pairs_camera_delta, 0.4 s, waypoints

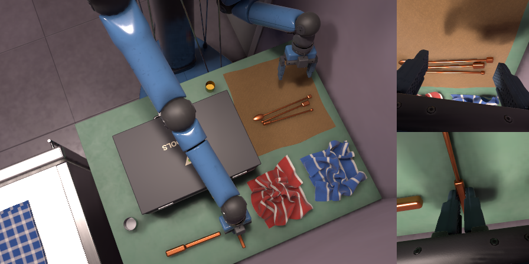R 131 333 1281, 12 50 86, 92 -38 9, 11. L 345 -209 1327, 4 55 83, 100 -9 2, 94. Base. Camera 1339, 0 -22 -97

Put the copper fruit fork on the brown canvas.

R: position x=+2 y=-9 z=-31 rotation rx=+0.5 ry=-1.7 rz=-2.2 grip=-11 | L: position x=+0 y=+0 z=+0 | base forward=+0 left=+0 turn_left=+0.0
